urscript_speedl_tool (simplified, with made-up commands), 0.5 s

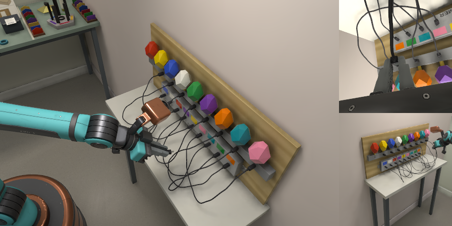R -16 716 507, 78 62 13, -17 0 99, 11. Camera 1761, 0 72 69, 100 0 0

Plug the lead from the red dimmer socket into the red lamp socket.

speedl(in_tool([0.021, 0.233, -0.059, -0.22, 0.00, -0.18]), a=5)
rq_move(255)
